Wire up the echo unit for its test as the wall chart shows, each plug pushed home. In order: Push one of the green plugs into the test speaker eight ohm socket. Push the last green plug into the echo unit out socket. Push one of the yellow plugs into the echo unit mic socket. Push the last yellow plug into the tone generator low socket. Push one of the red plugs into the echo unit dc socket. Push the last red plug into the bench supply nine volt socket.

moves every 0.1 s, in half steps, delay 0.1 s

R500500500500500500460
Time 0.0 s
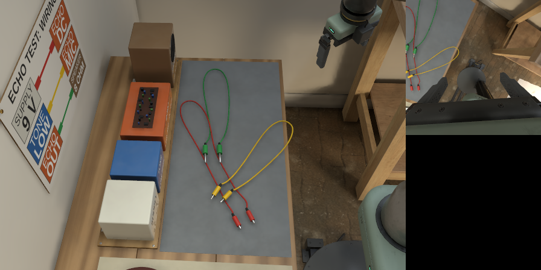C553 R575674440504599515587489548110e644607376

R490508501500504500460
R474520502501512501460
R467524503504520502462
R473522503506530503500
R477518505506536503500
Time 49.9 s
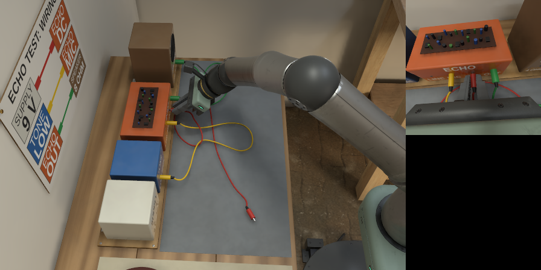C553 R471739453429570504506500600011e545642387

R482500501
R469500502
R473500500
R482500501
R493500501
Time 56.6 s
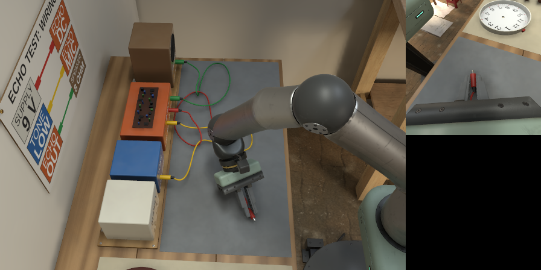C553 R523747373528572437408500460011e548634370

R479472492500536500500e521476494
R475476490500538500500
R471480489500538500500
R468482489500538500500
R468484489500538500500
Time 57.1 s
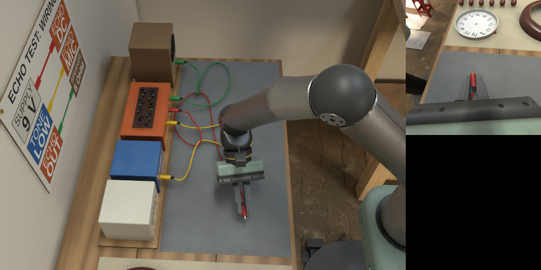C553 R516740371505572431400500493011e553628369

R467488487500538500500
R465490489500538500500
R464492490500538500500
R465492491501538501500
R466494490501540501500
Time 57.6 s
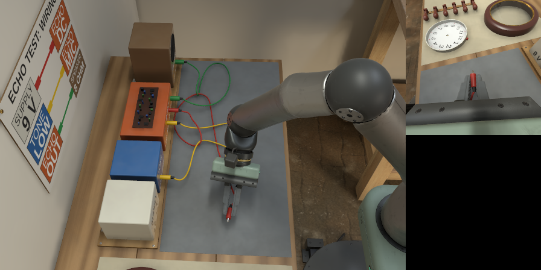C553 R507737368480572434404500529011e559623366

R465496489500540500500
R465498491500538500500
R465498491500538500500
R465498491500538500500
R463498493500538500500
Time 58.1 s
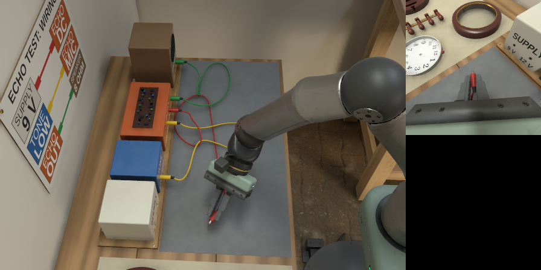C553 R497736365458572446421501562011e563620363

R465500494501538501500e510494475
R468502494501538501500
R466502493500538500500
R466502496500538500500
R466502496500540500500
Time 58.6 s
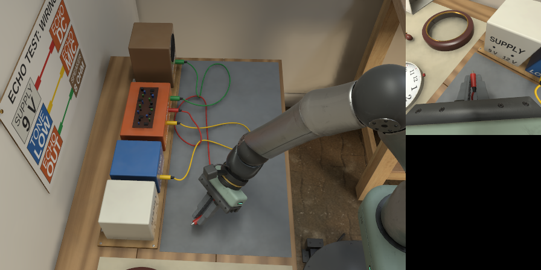C553 R488736363441572464448500586011e565619356

R469504496500540500500
R469504496501538501500
R468506497501538501500
R469506499500538500500
R470508500500536500500
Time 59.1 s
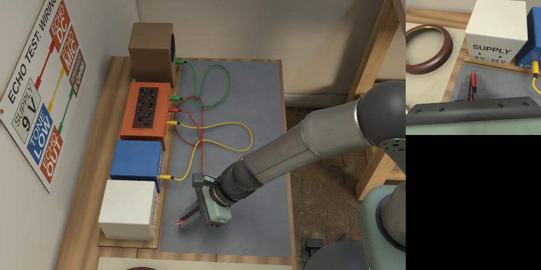C553 R479738362432572488483500598011e564621347

R474506502500532500500
R480508502500526500500
R487504501501514501500
hold
R500498500
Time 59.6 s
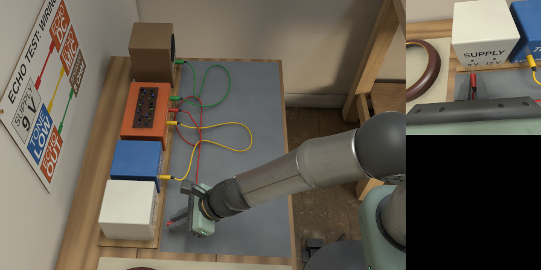C553 R474740363431572503505500600011e563624338

hold
hold
hold
R487500501500502500500e495508491
R474500502e488514487
R473500500500502500500e488512492
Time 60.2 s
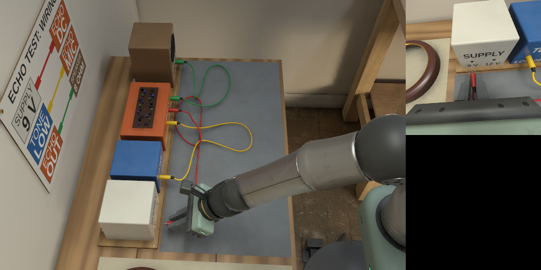C553 R472739363431572504505500600011e561625337

R480500502e490508501
R483500499e491506505
R482500501e490504507
R476500500e488506508
R469500502e487510509
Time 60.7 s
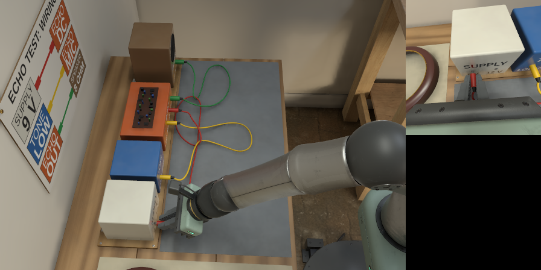C553 R467739363431573504506500600011e559627339

R472500502e488510505
R480498502e493506498
R493498501e498504489
R503498500e504502483
R506498500e503502486
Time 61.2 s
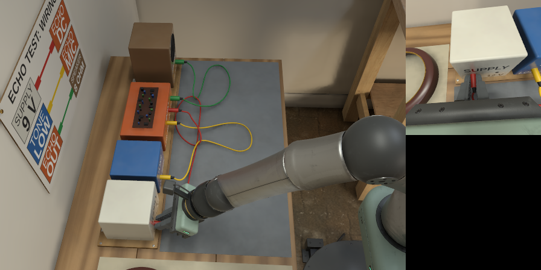C553 R465740363432573504506500600011e559627339

Re503500492
hold
hold
R506498500500500500516
hold
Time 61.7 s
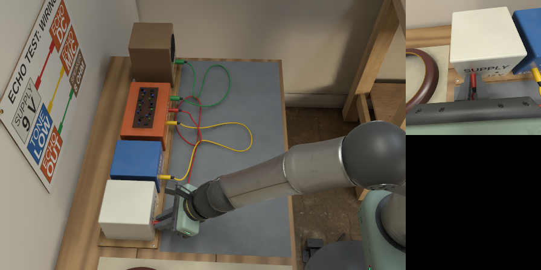C553 R465740363431572504506500600013e559627338

hold
hold
R510490499
R528474498
R547456498
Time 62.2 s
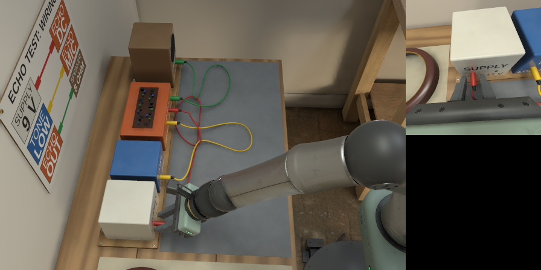C553 R467738363431572504506500600027e562624338

R560446497
R570444496
R572446496
R565454497
R552464498e565470514
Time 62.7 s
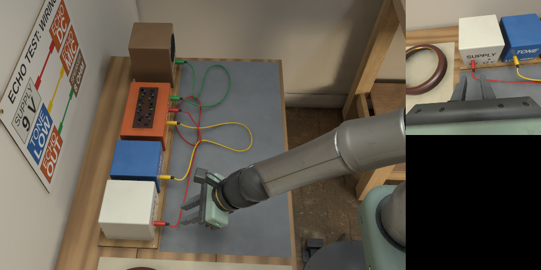C553 R485723362431572504506500600027e583611343

R534478499e544484506
R516492499e518494502
Re503500500
hold
hold
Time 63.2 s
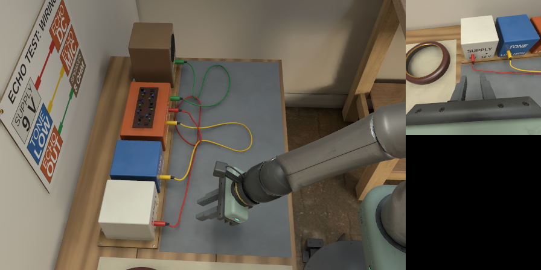C553 R491720362431572504506500600027e589609344

hold
hold
hold
hold
hold
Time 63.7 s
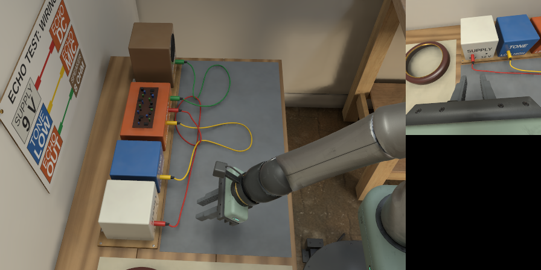C553 R491720362431572504506500600027e589609344

hold
hold
hold
hold
hold
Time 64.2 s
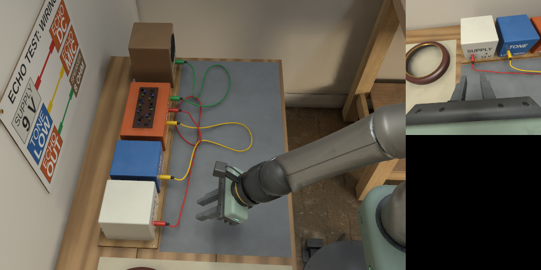C553 R491720362431572504506500600027e589609344

done
